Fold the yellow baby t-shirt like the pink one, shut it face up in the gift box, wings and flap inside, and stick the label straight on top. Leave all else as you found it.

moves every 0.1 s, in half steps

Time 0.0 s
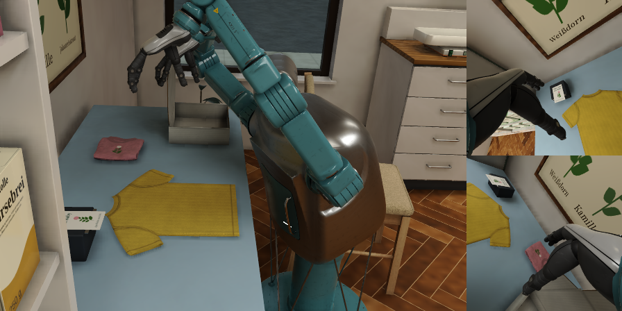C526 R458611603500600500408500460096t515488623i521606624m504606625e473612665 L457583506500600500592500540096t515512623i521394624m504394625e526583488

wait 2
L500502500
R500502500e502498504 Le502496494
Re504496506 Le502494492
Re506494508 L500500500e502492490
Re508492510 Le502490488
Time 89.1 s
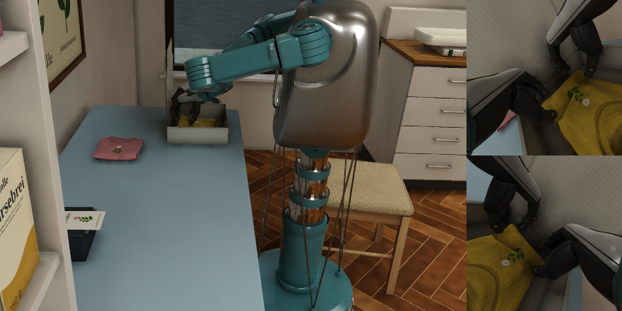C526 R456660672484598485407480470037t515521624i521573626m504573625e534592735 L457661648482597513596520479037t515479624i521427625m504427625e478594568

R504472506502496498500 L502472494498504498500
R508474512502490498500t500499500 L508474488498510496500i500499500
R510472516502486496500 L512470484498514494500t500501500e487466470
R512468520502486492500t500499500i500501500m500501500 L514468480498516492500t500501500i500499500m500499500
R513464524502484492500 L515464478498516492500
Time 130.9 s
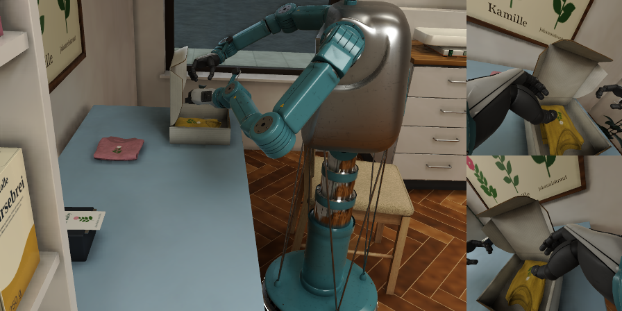C526 R471634694506547412400500493038t515520624i521573625m504573625e554580733 L475634629495547588600500506038t515479624i521427625m504427625e527618520

R470500495 L472500495500498500500 B488497497
R472502497 L474500497 B489498497
R474502495 L478500497 B489498497
R478500495500498500500 L480500496 B491498498
R482498498 L486498498 B493499499
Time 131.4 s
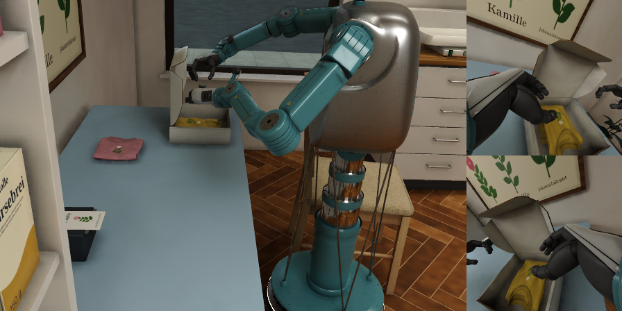C526 R471634694506547412400500493038t515520624i521573625m504573625e555584726 L475634629495546588600500506038t515479624i521427625m504427625e530616521

R484500498 L486502498500498500500 B494499499
R490502498 L490502498 B495499499
R496500500 L496500500
hold
hold
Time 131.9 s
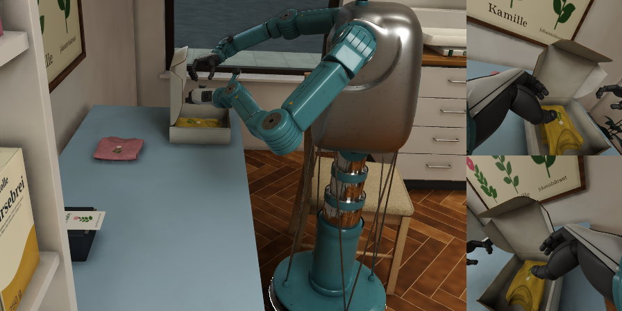C526 R471634694506547412400500494038t515520624i521573625m504573625e555585723 L475634629494546588600500506038t515479624i521427625m504427625e531616522

hold
hold
R500500500
hold
hold
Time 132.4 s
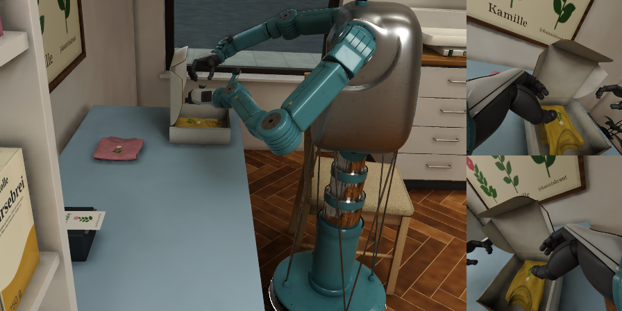C526 R470634694506547412400500494038t515520624i521573625m504573625e554585723 L475634629494546588600500506038t515479624i521427625m504427625e531616522

hold
R504498506500506500500t500497500i500503500m500503500 L504498492500496500500t500503500i500497500m500498500
R510496510500512500500 L506496486498494500500m500497500
R514492514500514500500t500495500i500505500m500505500 L510494484498490500500t500505500i500495500m500495500
R512492514500512500500t500497500i500502500m500502500 L510492484500488500500t500503500i500498500m500498500
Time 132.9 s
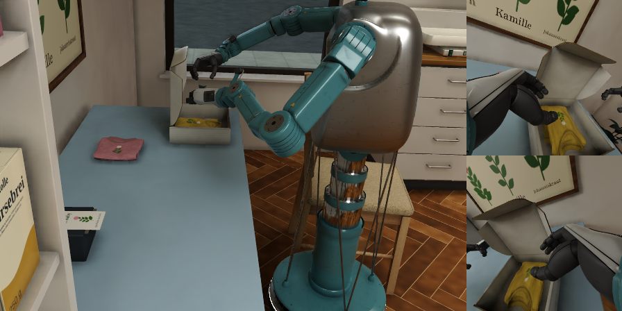C526 R472633696499547412400500501045t515517624i521577625m504577625e559582729 L476633626490547588599500512045t515483624i521423625m504423625e533617520

R508492512500514500500t500494500i500505500m500505500 L510492486500486500500t500506500i500495500m500495500
R508492510500516500500t500498500i500502500m500502500 L508492486500486500500t500502500i500498500m500498500
R510490510500516500500t500494500i500506500m500506500 L508492488500484500500t500506500i500494500m500494500
R510490510500516500500t500498500i500502500m500502500 L508492490500482500500t500502500i500498500m500498500
R506490510500518500500t500493500i500507500m500507500 L506490492500482500500t500507500i500493500m500493500
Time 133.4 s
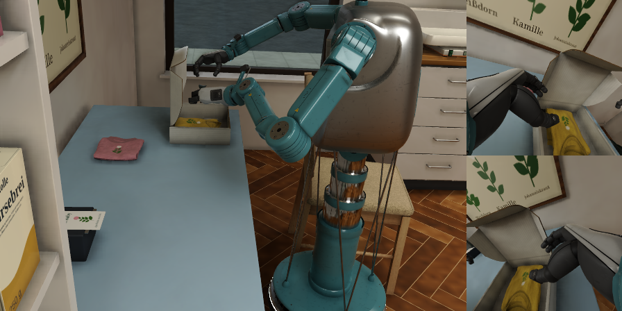C526 R474631699486547413401500516056t515511624i521582625m504582625e567578736 L478631623477547585597500526056t515488624i521418625m504418625e537621521

R502490510500520500500t500498500i500502500m500502500 L502490492500482500500t500502500i500499500m500498500
R498488508500520500500t500493500i500506500m500507500 L498488492500480500500t500507500i500494500m500494500
R496488508500520500500t500498500i500501500m500501500 L496486492500480500500t500502500i500499500m500499500
R492486506500518500500t500493500i500507500m500507500 L492486494500480500500t500507500i500493500m500493500e497510522
R488488504500518500500t500498500i500502500m500502500 L490488496500482500500t500502500i500498500m500498500e493510524
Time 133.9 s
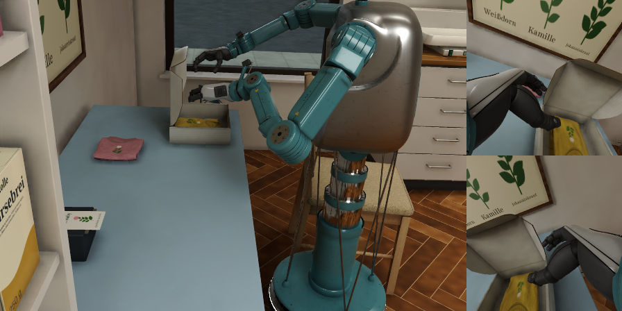C526 R472628701471547417406500533070t515504624i521589625m504589625e573577740 L476628621462547580590500543069t515495624i521411625m504411625e538625526

R486488500500518500500t500493500i500507500m500507500 L488488500500482500500t500507500i500493500m500493500e493512528
R488490496500516500500t500498500i500502500m500502500 L488490502500482500500t500502500i500498500m500498500
R490490492500514500500t500493500i500507500m500507500 L488490506500484502500t500507500i500493500m500493500
R488492490500514500500t500498500i500502500m500502500 L488492510500488500500t500503500i500498500m500498500
R486492488500512500500t501493500i500507500m500507500 L486492512500490500500t501507500i500493500m500493500
